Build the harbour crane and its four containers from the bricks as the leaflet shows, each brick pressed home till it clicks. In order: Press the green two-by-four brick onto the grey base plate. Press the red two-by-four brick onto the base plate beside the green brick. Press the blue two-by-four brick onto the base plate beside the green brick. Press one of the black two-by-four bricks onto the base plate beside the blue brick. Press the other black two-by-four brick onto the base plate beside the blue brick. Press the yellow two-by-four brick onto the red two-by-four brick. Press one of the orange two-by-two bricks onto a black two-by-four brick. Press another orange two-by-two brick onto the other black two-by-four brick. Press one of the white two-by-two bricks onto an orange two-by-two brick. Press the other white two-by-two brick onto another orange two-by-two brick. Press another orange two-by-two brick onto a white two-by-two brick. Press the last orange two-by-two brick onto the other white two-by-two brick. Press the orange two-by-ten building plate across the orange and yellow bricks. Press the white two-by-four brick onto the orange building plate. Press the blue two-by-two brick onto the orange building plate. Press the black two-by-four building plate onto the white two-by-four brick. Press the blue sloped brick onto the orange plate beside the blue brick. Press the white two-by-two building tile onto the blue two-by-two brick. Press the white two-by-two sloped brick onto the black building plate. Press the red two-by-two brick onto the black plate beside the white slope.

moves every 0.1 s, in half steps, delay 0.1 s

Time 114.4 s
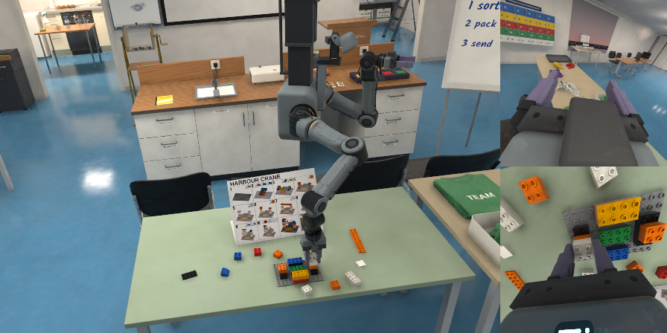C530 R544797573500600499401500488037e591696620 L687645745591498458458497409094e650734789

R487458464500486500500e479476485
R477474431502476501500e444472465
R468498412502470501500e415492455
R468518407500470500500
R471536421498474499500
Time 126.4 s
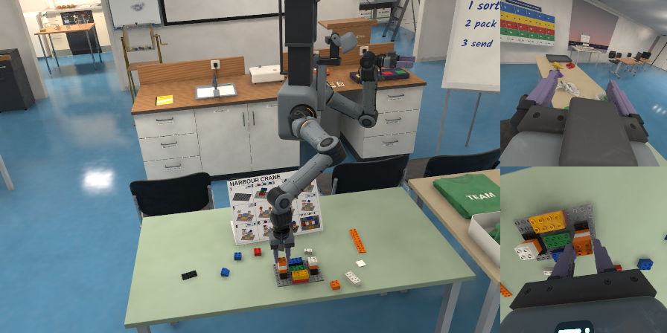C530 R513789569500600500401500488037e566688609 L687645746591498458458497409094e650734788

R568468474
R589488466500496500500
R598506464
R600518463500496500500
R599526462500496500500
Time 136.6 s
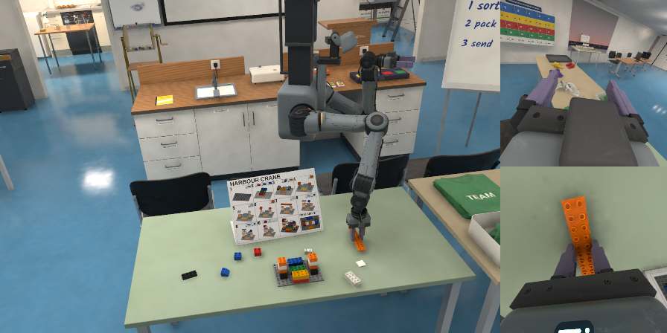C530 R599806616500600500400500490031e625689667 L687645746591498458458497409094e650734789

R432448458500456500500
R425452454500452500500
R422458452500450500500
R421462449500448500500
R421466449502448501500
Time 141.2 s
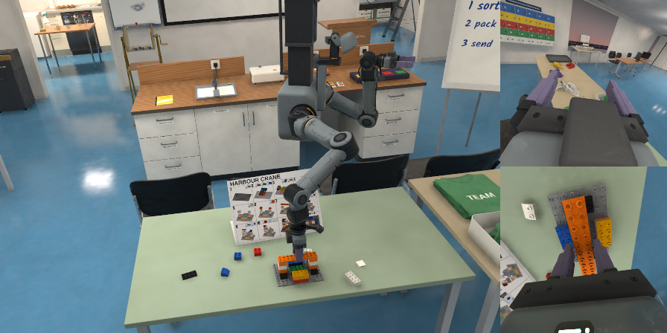C530 R529788571500600500512500401038e579686614 L687645746591498458458497409094e650734788

R564470483500542500500
R582486478500554500500
R589500478500558500500
R590510476500560500500
R590516476500560500500e510480511
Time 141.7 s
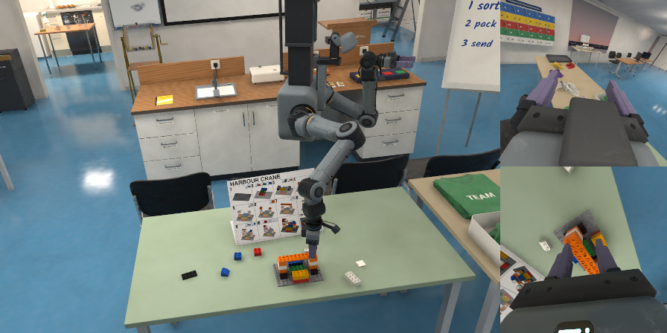C530 R546781567500600500473500404044e586677619 L687645745591498458458497409094e650734789

R589524478500558500500e505484508
R587528477498558499500
R585536477498556499500
R579542478500552500500
R564550483500544500500
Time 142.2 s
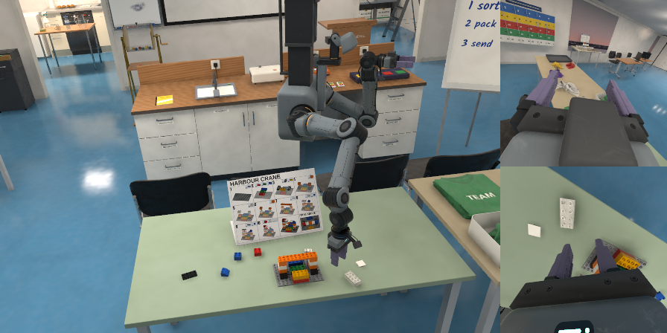C530 R570788560500600500426500433044e588675620 L687645745591498458458497409094e650734788

R551552487498534499500
R530548493498522499500
R514538497500510500500
R504520498
R501506498
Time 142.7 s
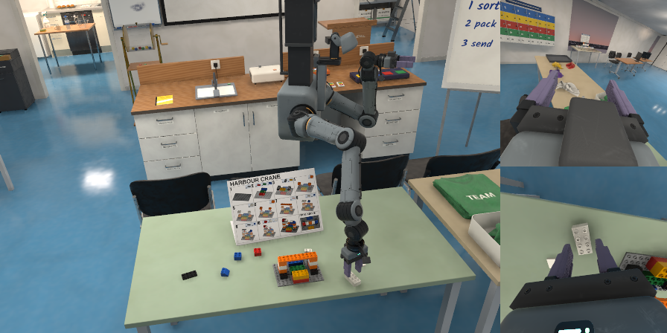C530 R582801557500600500410500456044e586684617 L687645746591498458458497409094e650734788

R500500500
hold
R500502500
R500516500
R500530500
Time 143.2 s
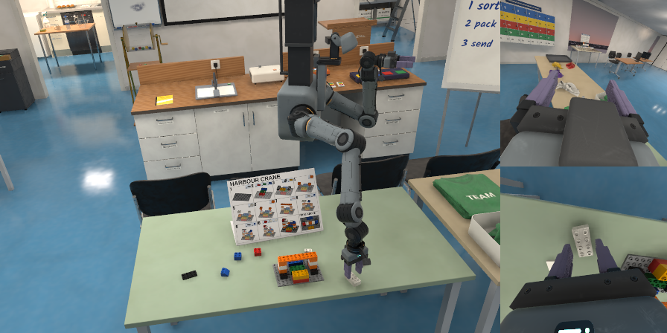C530 R583802557500600500410500456044e586685617 L687645745591498458458497409094e650734788

R500532500e506534499
R500526500500498500460e507530500
R502514501500498500460e506518501
R500506500498500499460e508510503
hold
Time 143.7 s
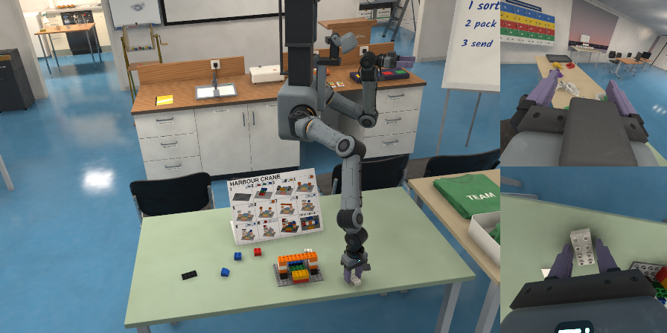C530 R583809557500600500411500455044e586692617 L687645745591498458458497409094e650734788

R500502500500500500500
hold
hold
hold
R500500500500500500463
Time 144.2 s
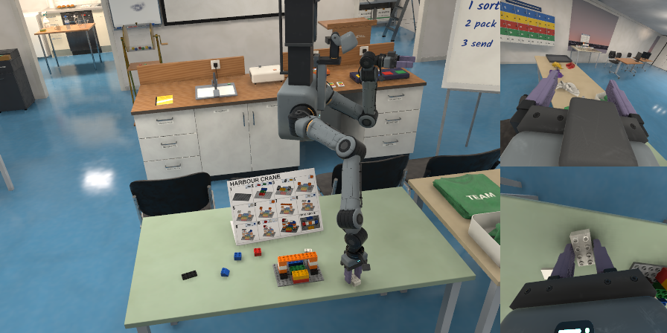C530 R583809557500600500411500455031e587693617 L687645745591498458458497409094e650734789

hold
hold
R497476501500498500500
R492450502500496500500
R476434504500488500500
R457428509502478501500
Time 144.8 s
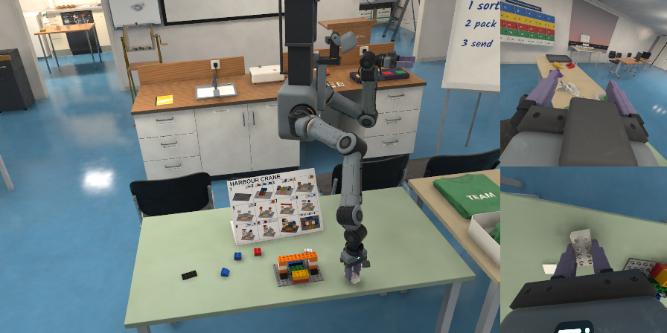C530 R582804557500600499411500454030e588688618 L687645746591498458458497409094e650734789

R440430513502468501500
R426436513502460501500
R418444515500456500500
R414450517500454500500
R408458519502452501500
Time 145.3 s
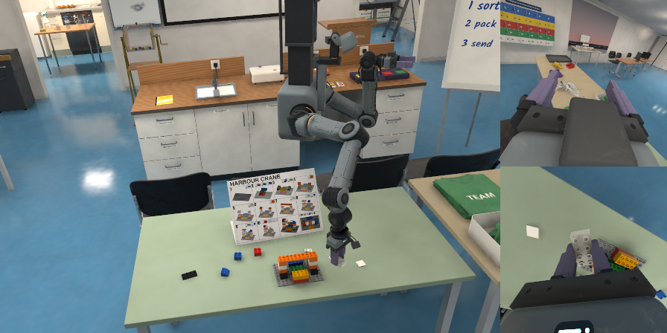C530 R565785560500600499431500428030e590678621 L687645745591498458458497409094e650734789

R407464518502450501500
R404470518502450501500
R403476520502448501500
R402486517500448500500e454498476
R402496517500448500500e443490474
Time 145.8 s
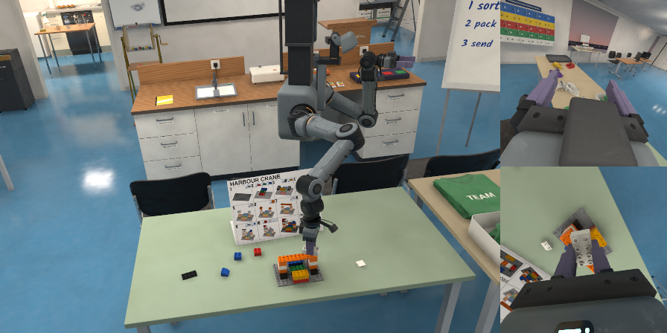C530 R539775566500600500472500404030e584679617 L687645745591498458458497410094e650734789

R412512516500454500500e443502474
R428528514500462500500e448508477
R457538509500476500500e463512484
R481536505500488500500
R494520501
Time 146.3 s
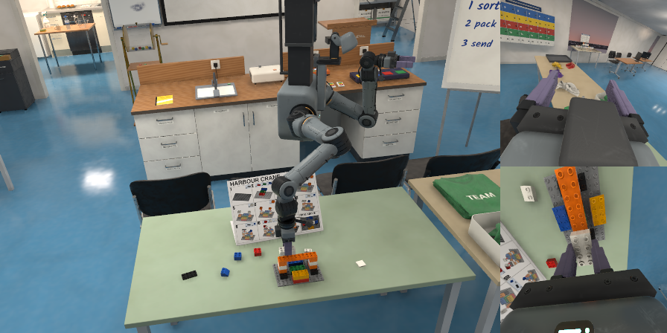C530 R517780569500600500510500400030e570680611 L687645745591498458458497410094e650734788

hold
R500500500
hold
R500502500
R500506500
R500512500500498500500
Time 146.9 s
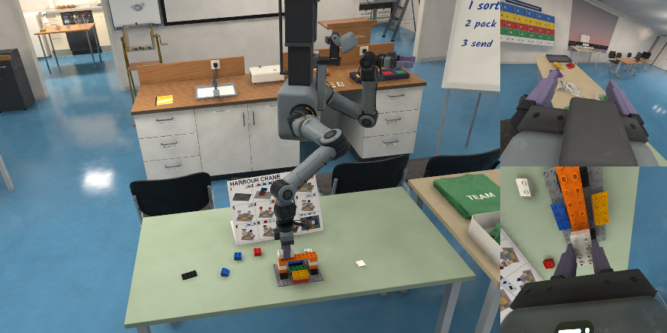C530 R517783570500600500512500401030e569681610 L687645745591498458458497409094e650734788

R500514500
R500512500
R502512501
R501514503
R501520506
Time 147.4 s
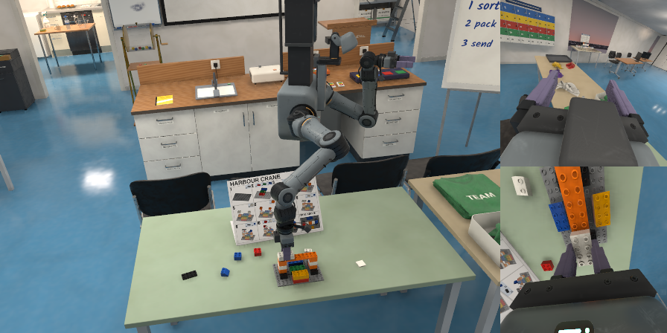C530 R517786570500600500513500401030e569683610 L687645745591498458458497409094e650734789

R502526508
R502522508
hold
hold
R501510506501500498510
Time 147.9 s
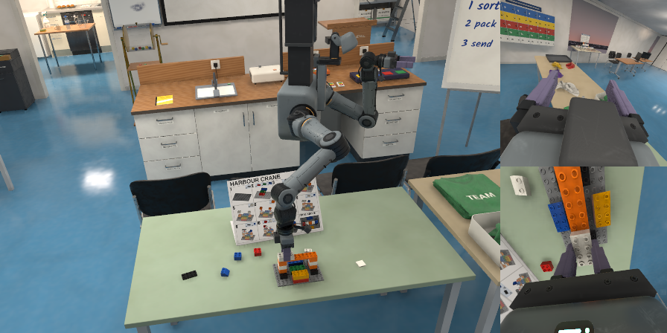C530 R517787570500600500513500401030e569683610 L687646745591498458458497409094e650734789

R502502501501500498507
R500500500
hold
R498498499500500500500
R500496500
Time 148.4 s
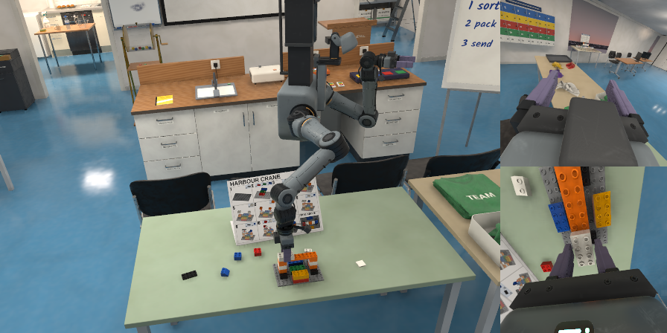C530 R517787570501600500513500401040e568683610 L687645745591498458458497409094e650734788

R500478500
R502458504
R516454524500504500500
R532464548500506500506
R543484567500508500500
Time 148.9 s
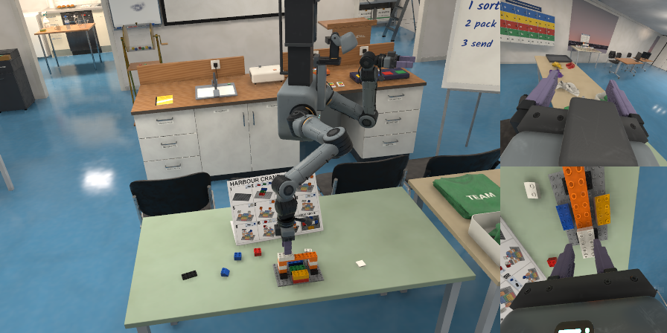C530 R519778573500600500511500401037e572680612 L687645745591498458458497409094e650734788

R548502574502510501500
R549516577502510501500
R547524576500510500500
R546534573500510500500e547500531
R544544570502508501500
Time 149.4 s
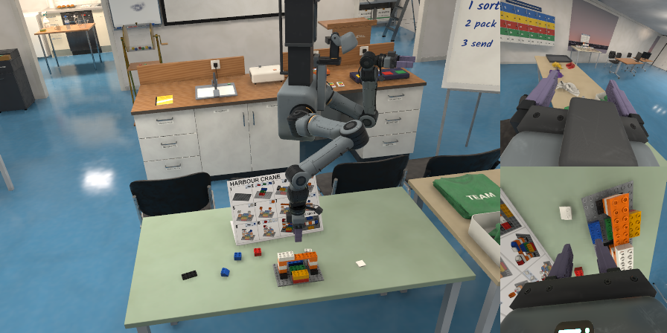C530 R532781594500600499502499400043e590678621 L687645745591498458458497409094e650734789

R538558561502508501500
R531568549501506498500
R519570530501504498500
R507562511
R502536501
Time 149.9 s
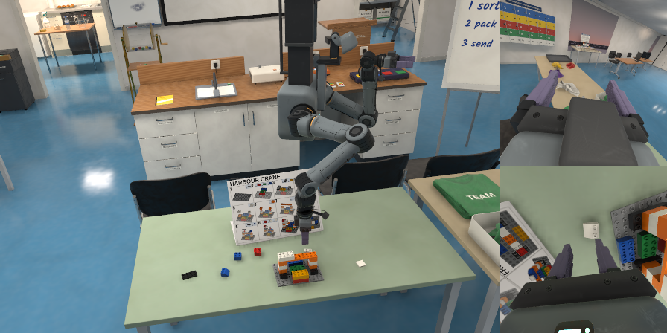C530 R540798607500600500496500400043e597684625 L687645746591498458458497409094e650734789

hold
hold
hold
B499500500
B494498500
B485493500
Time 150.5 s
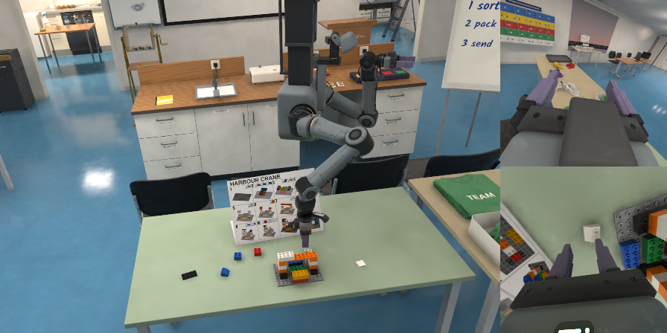C530 R540801607500600500496500400043e596687624 L687645746591498458458497409094e650734789

B475489500
B465485500
B456481500
B449478500
R496500500 B445477500
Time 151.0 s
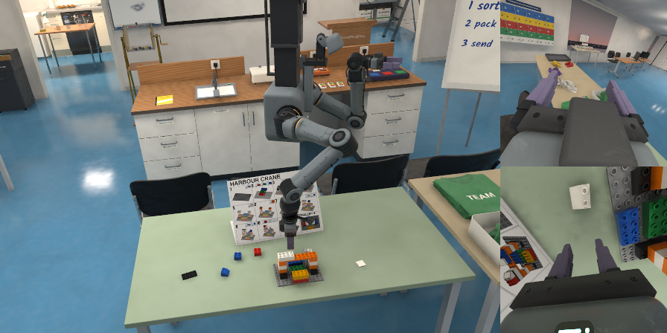C530 R521801604500600500496500400043e580687622 L667645743591498458458497409094e633734786

B442476500
B441475500
B443475500
B446477500
B450479500
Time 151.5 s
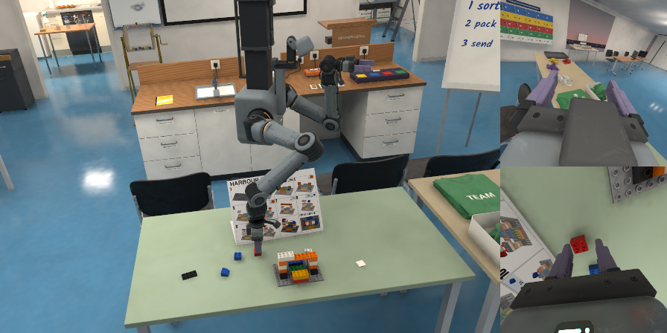C530 R485801600500600500496500400043e545687618 L632646739591498458458497409094e599734782

B456481500
B465485500
B475489500
B485494500
B494498500
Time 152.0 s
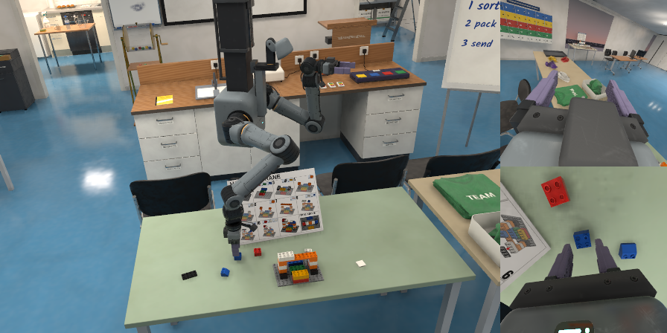C530 R463801597500600500496500400043e521687615 L611646736591498458458497409094e575734780

hold
hold
hold
hold
hold
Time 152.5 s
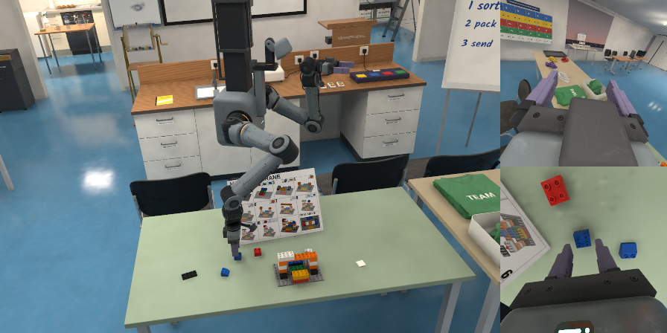C530 R463801598500600500496500400043e520687615 L610645736591498458458497409094e574734779

hold
R502502501
R506510501
R512520500
R509522501
R504522500
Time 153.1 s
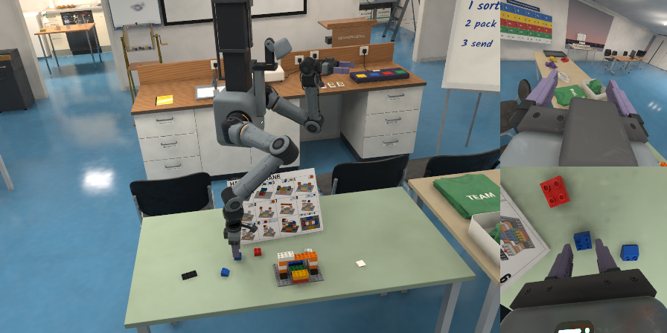C530 R465803598500600500496500400043e520688615 L610645736591498458458497409094e573734779

R500522500
R500520500500500500460
R500514500500500500460
R500506500500500500460
R500502500
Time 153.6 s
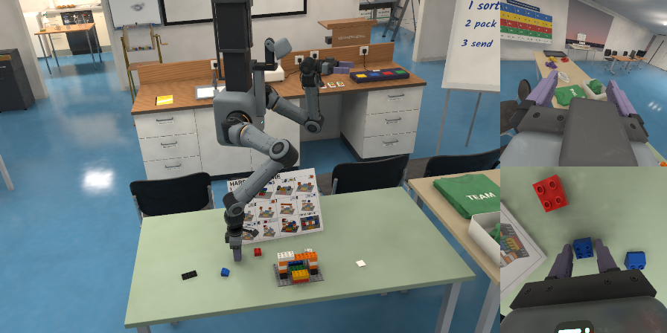C530 R465809598500600500496500400043e519692615 L610645736591498458458497409094e573734779

R500500500500500500466
hold
hold
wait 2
R507476497
R516452493500498500500
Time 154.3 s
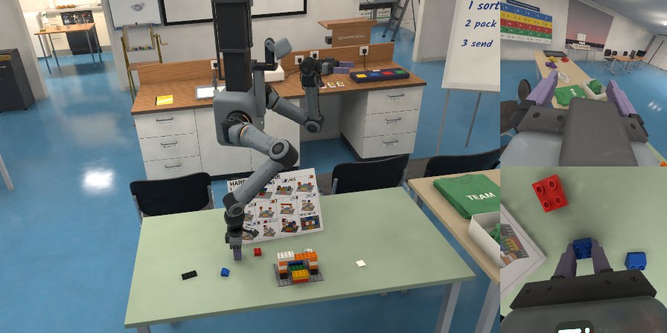C530 R465808598500600500496500400030e519692615 L610645736591498458458497409094e573734779

R539440486500496500500
R560438479500496500500
R576440472500496500500
R582444471500494500500
R587448469500494500500e529448551
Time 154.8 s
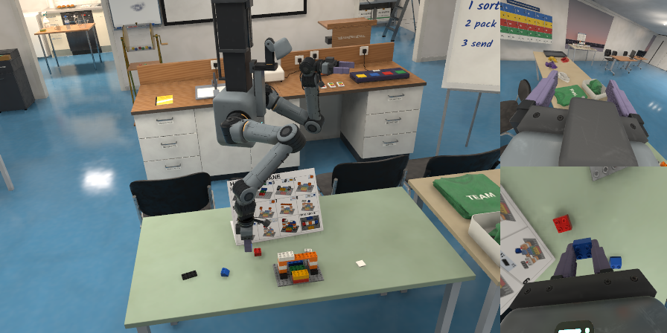C530 R480792592500600500500500400030e528679624 L610645736591498458458497409094e573734780

R591452467500494500500
R592456465500494500500
R594460466500494500500
R597466466500494500500
R597472466500494500500
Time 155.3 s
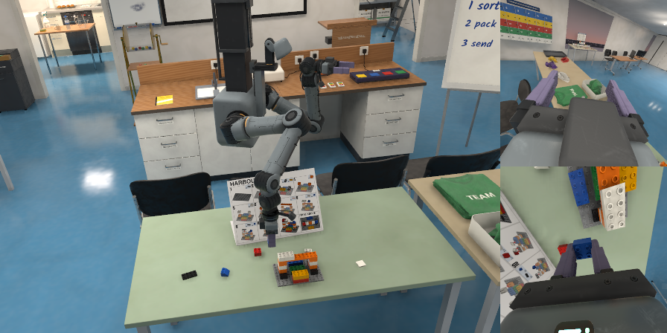C530 R506779583500600500506500400030e535669637 L610645736591498458458497409094e573734779

R599478465500494500500e501486510
R599488465499492497500
R588504468499494497500
R574522475500496500500
R547534485
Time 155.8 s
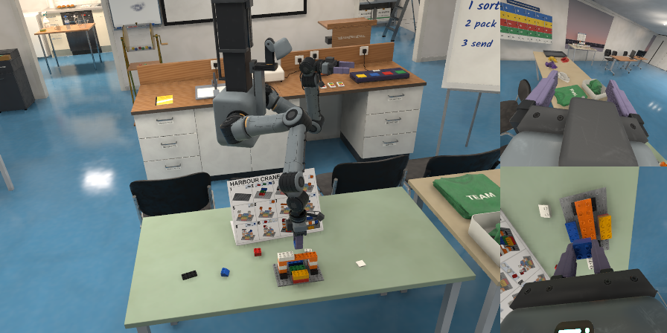C530 R531777574500600500511500401030e535667639 L610645736591498458458497409094e573734779

R521534492498498499500
R507522497
R501508498
hold
hold
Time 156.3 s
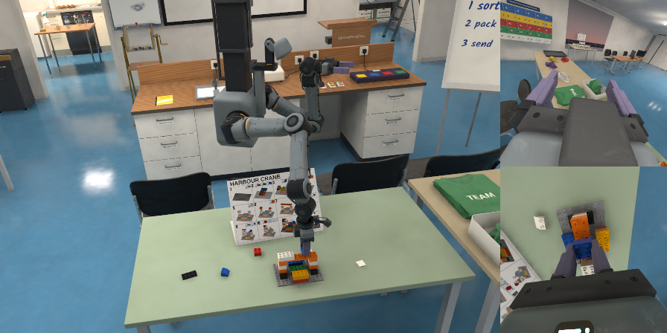C530 R536783572500600500513500401030e536673636 L610645736591498458458497409094e573734779

R500506500
R500512500
R499514502
R502512501
R502512501
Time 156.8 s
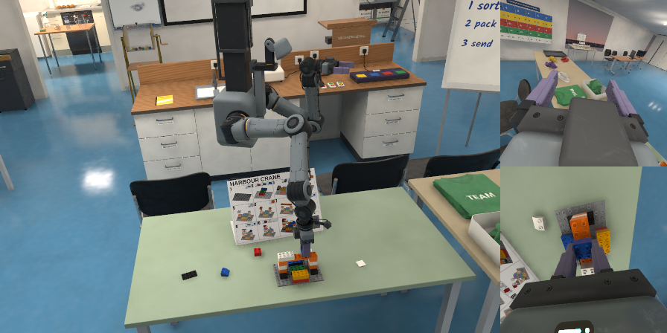C530 R536785572500600500512500401030e536674636 L610645736591498458458497409094e573734779

R499512502
R498514503
R497518505
R497514505502500501500
hold
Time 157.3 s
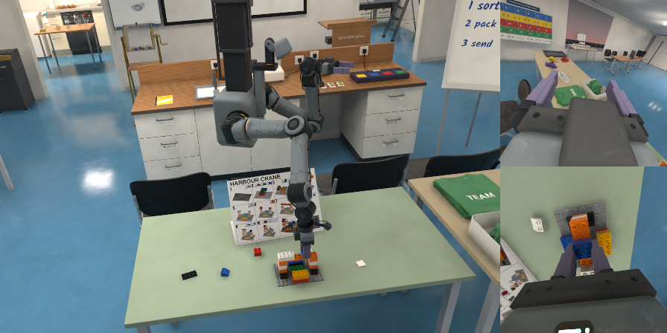C530 R537787572500600500513500401030e536676636 L610645736591498458458497409094e573734779

hold
R498508503500500500510
R499502502500500500507
R500500500
hold
hold
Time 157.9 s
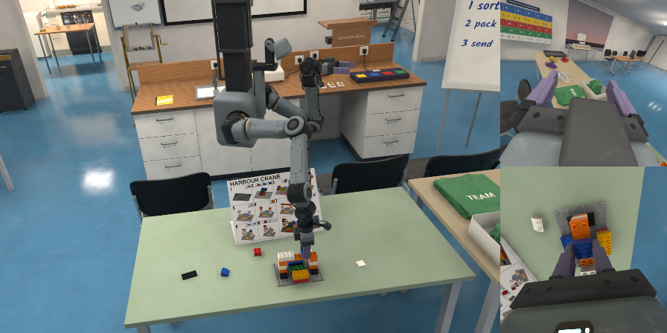C530 R537787572500600500513500401041e536676635 L610645736591498458458497409094e573734779

R500494500
R500474500
R493454500500500500506e495462509
R465452499500498500500
R432462500500496500500
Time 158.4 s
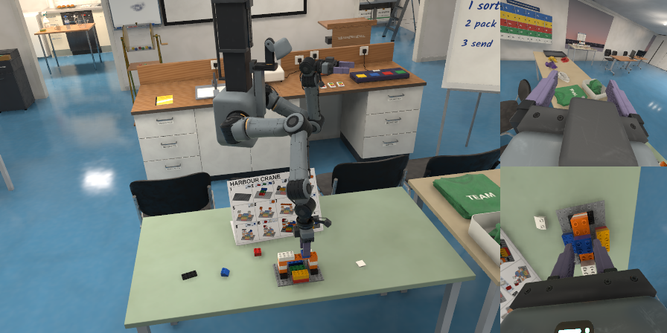C530 R536781572501600500513500401037e536672636 L610645736591498458458497409094e573734779

R407478501500496500500
R397492502502496501500
R394500500502494501500
R395504498500494500500e478506467
R394508500500494500500e474508463
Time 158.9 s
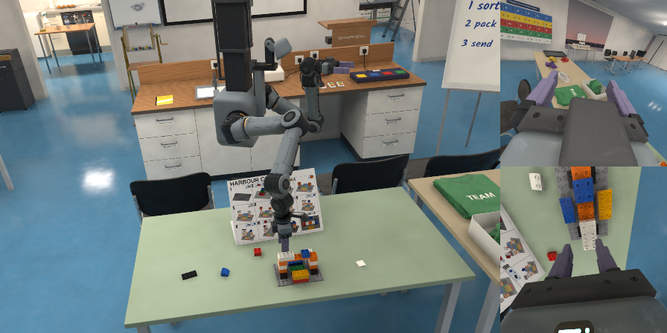C530 R512776573500600500517500401043e532669633 L610645736591498458458497410094e573734779

R395512503500494500500e474510463
R396514501499494502500
R397516500502494501500
R396516501502494501500
R396518501
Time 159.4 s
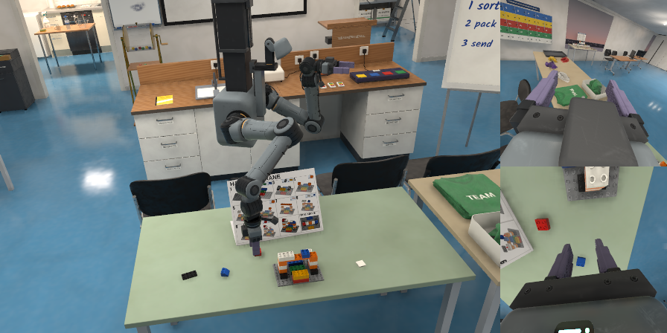C530 R482779573500600500523500403043e524673622 L610645736591498458458497410094e573734779

R397520502500496500500
R398522501500494500500
R397524500500494500500e435524453
R398524501500494500500e429522456
R398528501500494500500
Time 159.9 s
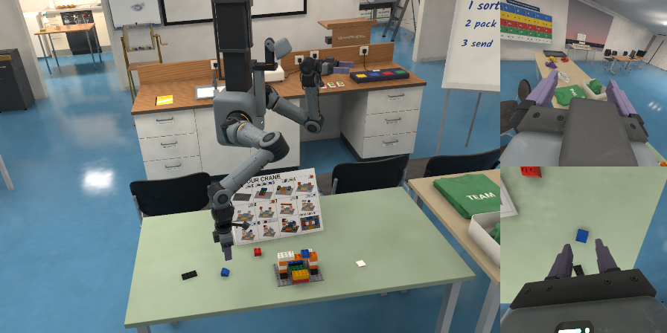C530 R454785573500600501528501404043e508680608 L610645736591498458458497410094e573734779

R400530502500494500500
R400534502
R405538502497496501500
R415540501497494501500
R429542501500496500500
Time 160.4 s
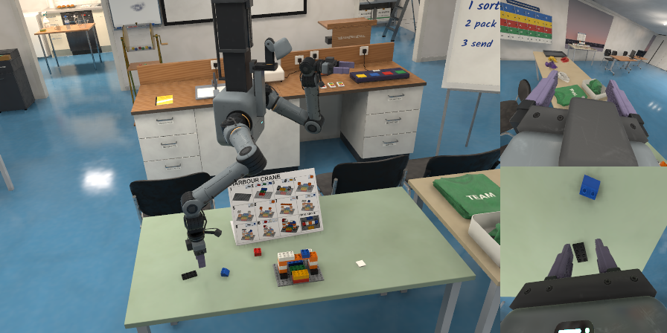C530 R426794574500600500533500406043e485689598 L610645736591498458457497410094e573734779

R451542500
R474536500
R490520501
R498506499499498502500
hold
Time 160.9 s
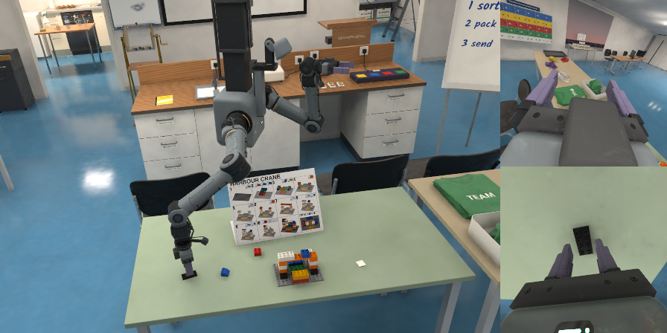C530 R414803574501600500535500406043e471694596 L610645736591498458458497409094e573734779

R501498498500500500500
R500498500
R500502500
R499516502
R499530502
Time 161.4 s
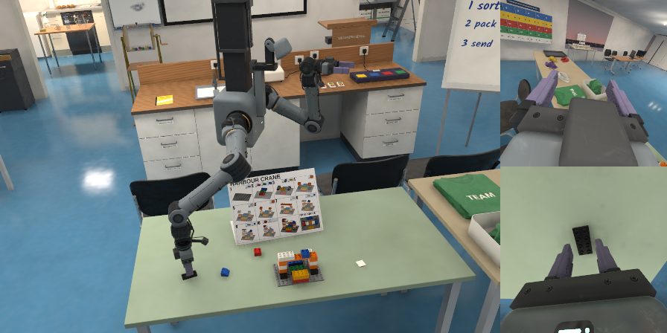C530 R414804574500600500535500406043e472694596 L610645736591498458458497409094e573734779

R499532502
R500524500500500500460
R500514500500500500460
R500506500500500500460
hold
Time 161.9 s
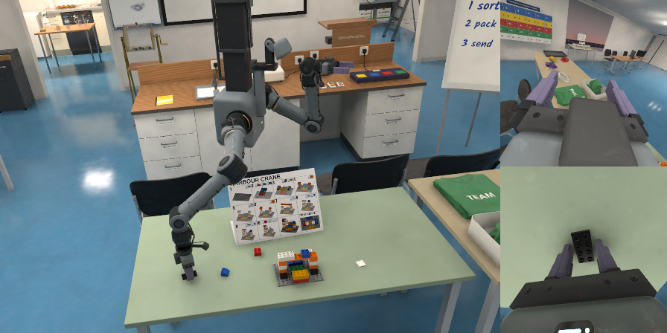C530 R414810574500600500535500406043e468695596 L610645736591498458458497409094e573734779

R500500500500500500462
hold
hold
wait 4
R510478499500502500500
R523456500
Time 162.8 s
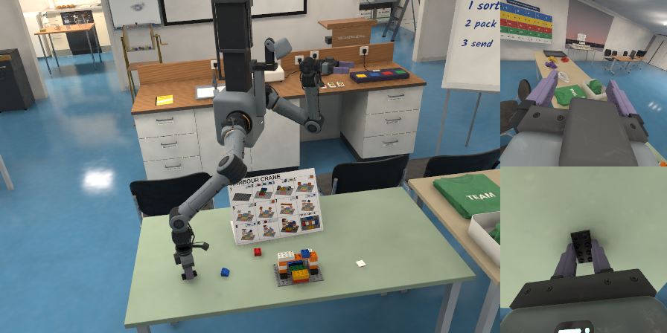C530 R414810574500600500535500406031e468695596 L610645736591498458458497409094e573734779

R549446497500502500500
R570444497500504500500
R585448496500506500500
R594452497500506500500
R596456496501506498500
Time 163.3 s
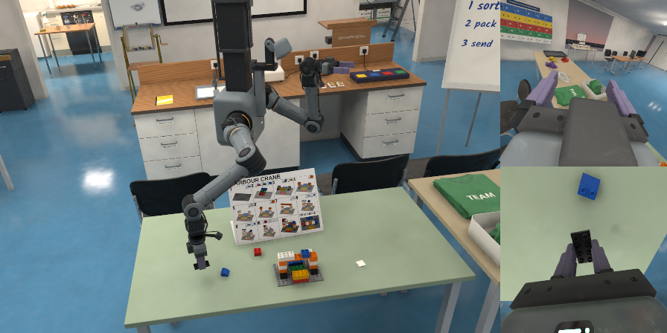C530 R431795573500600500531500405031e487689599 L610645736591498458458497409094e573734780

R598460497501506498500e578458534
R598462497502506501500e575460539
R601464497502506501500e570462543
R601466497500508500500
R602468495500508500500
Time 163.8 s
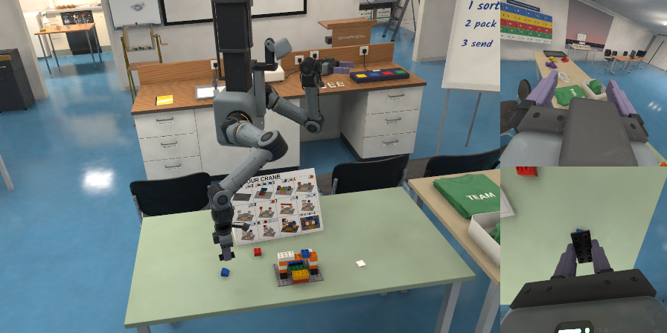C530 R459784572500600500525500403031e509679609 L610645736591498458458497409094e573734780

R604472496501506498500
R604474496501506498500
R604476496500506500500
R605480497500506500500e535472545
R606484495500506500500
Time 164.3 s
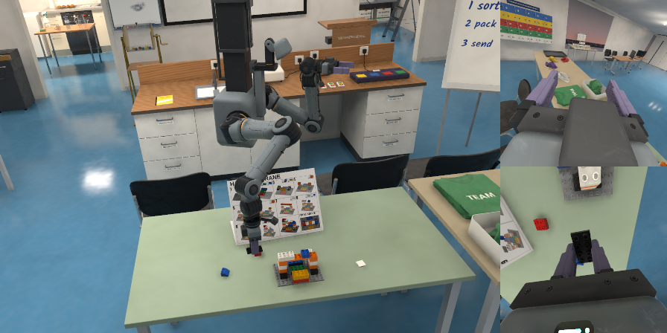C530 R488777571500600500519500402031e524670623 L610645736591498458458497409094e573734779

R605488494500506500500
R596498496500506500500
R584508498500506500500
R558520498
R533528499498502499500
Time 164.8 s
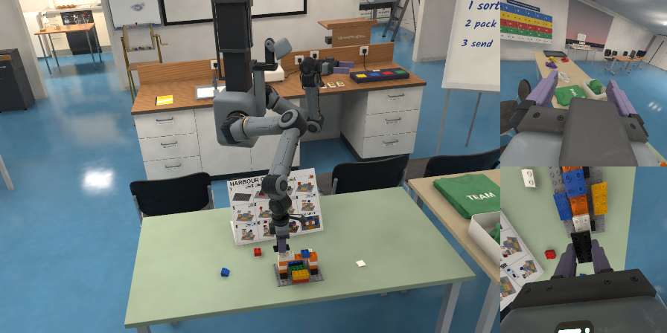C530 R514776570500600500513500401031e531667632 L610645736591498458458497409094e573734779

R512520500
R503506499
R500500500501500498500
hold
R500500500
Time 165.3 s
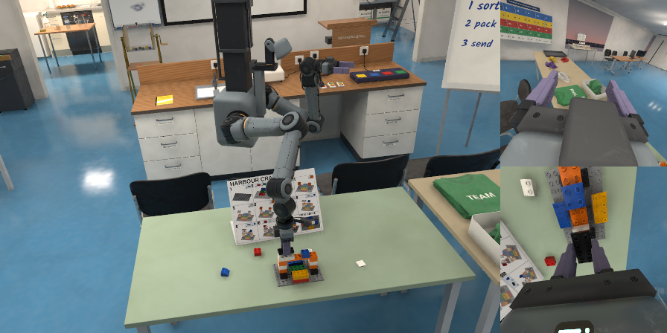C530 R516779570501600500512500401031e532670632 L610645736591498458458497409094e573734779

R500506500
R501512498
R501514498
R500512500
R499512502
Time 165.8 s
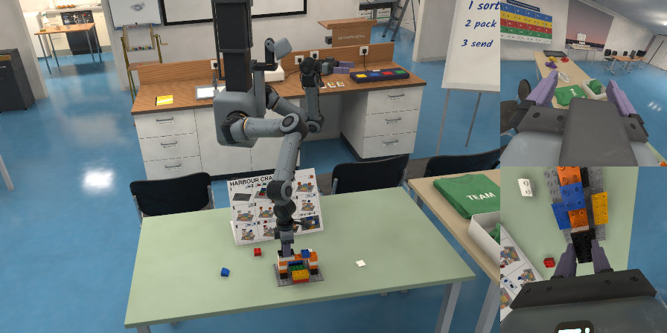C530 R517782570501600500512500401031e531671631 L610645736591498458458497409094e573734779

R500514504
R499518506e497506493
R497526508
R497526508
hold
